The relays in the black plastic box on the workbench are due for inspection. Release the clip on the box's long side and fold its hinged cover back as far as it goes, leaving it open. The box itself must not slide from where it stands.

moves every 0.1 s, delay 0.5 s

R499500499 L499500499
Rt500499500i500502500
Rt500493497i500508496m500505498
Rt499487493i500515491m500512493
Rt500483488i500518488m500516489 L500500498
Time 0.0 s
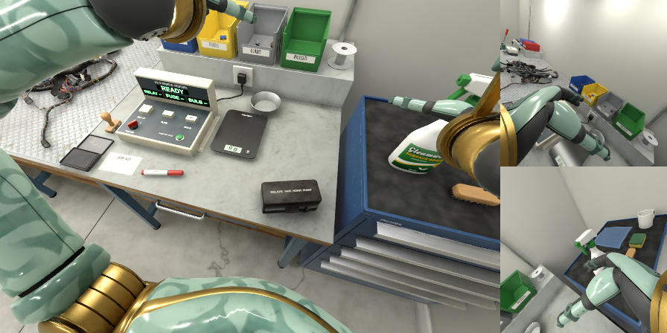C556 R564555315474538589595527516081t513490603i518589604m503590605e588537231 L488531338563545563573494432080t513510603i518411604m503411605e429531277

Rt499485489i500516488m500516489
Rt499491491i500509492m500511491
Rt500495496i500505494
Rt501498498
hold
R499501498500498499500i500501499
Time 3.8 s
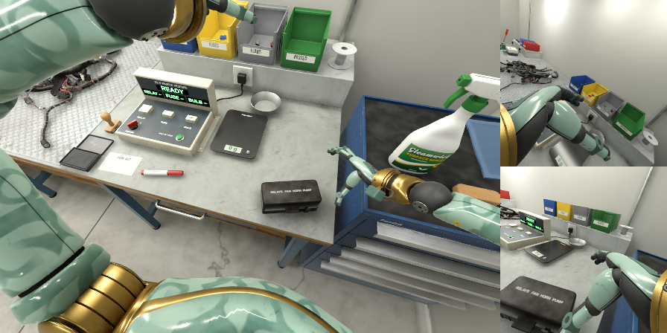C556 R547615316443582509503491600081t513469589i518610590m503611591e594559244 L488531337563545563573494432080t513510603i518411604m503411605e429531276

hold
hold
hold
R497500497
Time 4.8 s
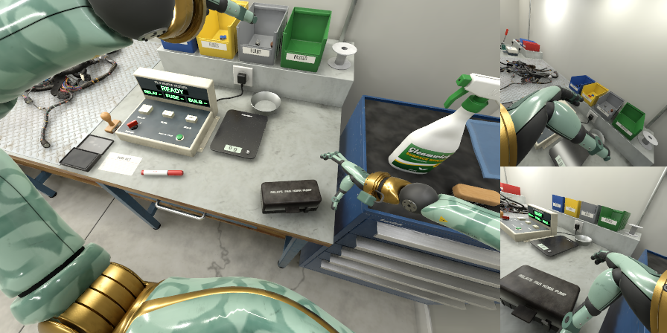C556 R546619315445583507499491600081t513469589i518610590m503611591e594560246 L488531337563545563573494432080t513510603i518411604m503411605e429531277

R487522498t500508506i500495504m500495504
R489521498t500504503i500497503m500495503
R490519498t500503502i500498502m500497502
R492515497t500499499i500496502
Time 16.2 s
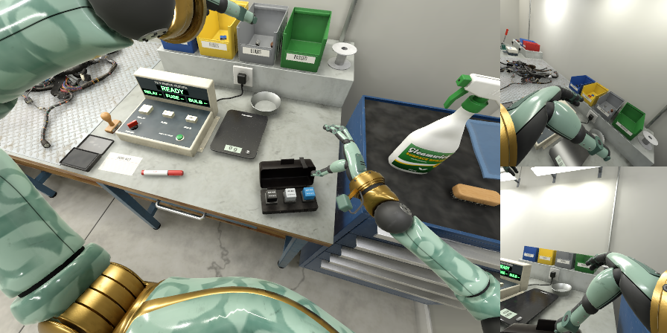C556 R539598325442556559527444579081t513483600i518595600m503596602e593595239 L488531338563545563573494432080t513510603i518411604m503411605e429531277

done
